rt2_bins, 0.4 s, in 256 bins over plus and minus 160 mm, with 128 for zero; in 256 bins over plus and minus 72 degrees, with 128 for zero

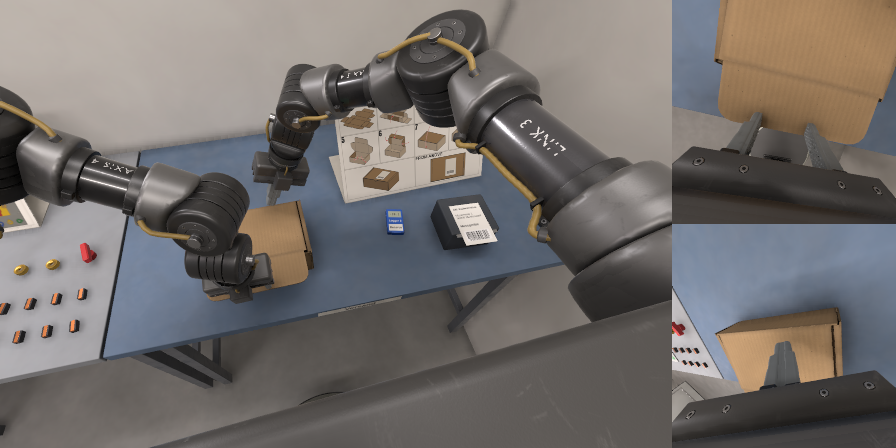R 614 14 946, 0 36 -93, -1 -93 -36, 0. L 415 86 929, 21 0 -98, -1 -100 0, 60. Base. Head -14 55. Camera 120 -17 1527, 55 -14 -82, -24 -97 0

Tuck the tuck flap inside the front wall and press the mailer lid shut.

0 137 132 107 126 128 128 255 127 128 125 128 128 128 116 128 128 128 128 128
